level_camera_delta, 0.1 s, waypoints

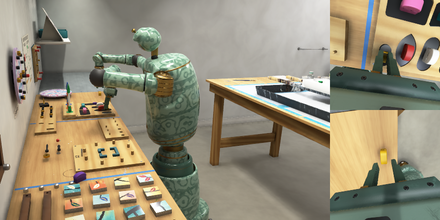R -472 490 2240, 0 100 0, 89 0 45, 32. L -338 504 1747, -21 97 -7, -31 0 95, 11. Base. Camera 557, 1 28 96, 100 -3 0

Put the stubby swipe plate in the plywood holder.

R500500500500498500500 L500505500500500500489 B500500500
